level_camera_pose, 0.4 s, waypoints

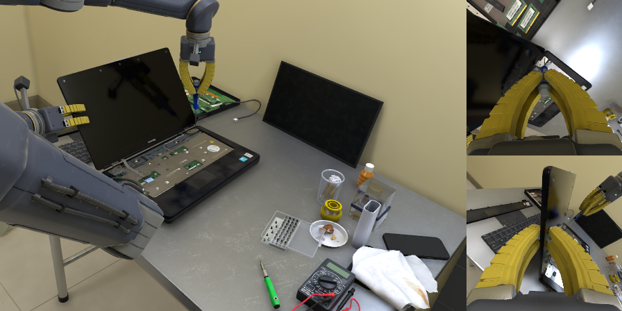R -321 529 945, 35 28 89, 86 -47 -19, 10. L -49 522 1144, 3 100 3, 99 -4 9, 1. Camera 1428, 6 54 84, 99 -11 0
R420632486535528589586453481010 L488631536503600503599496509001

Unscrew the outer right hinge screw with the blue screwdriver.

R420632486535529589586453481007 L488631536503600503599496510000
